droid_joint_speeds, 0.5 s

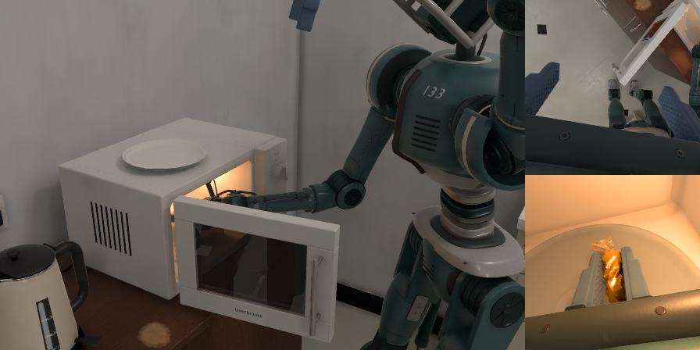R joints 19 5 -10 75 -55 -56 -109, 606 -346 27, 67 -65 -35, -69 -72 0, 20. L joints 157 28 -117 68 -48 107 -155, 429 206 604, 26 -3 -97, -17 -98 -2, 110. Torso joints 486. Camera 666 1037 712, -19 -90 -38, -98 21 0

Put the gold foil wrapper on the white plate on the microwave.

[-0.12, -0.06, -0.04, 0.17, -0.06, -0.10, -0.01, 0.84, 0.00, 0.00, 0.00, 0.00, 0.00, 0.00, 0.00, 0.00, 0.000]
